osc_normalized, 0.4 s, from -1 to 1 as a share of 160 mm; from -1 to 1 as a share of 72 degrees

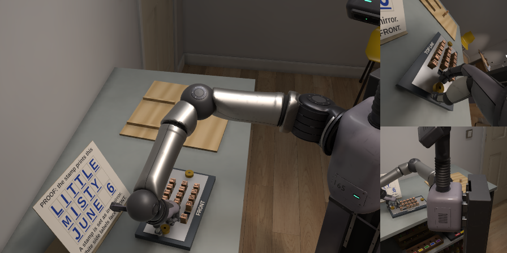R 424 -303 38, 0 0 -100, -95 -32 0, 32, tips 13 17 105, 20 62 105, 6 61 105, -8 34 55. Base. Camera 857 315 935, -51 -61 -61, -77 64 0

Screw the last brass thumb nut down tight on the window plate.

[0.013, 0.011, -0.005, 0.000, 0.001, -0.018, 0.44, -0.001, 0.030, 0.000, 0.003, -0.020, -0.003, 0.000, -0.032, 0.000, 0.000, 0.000, 0.000, 0.000, 0.000, 0.000]
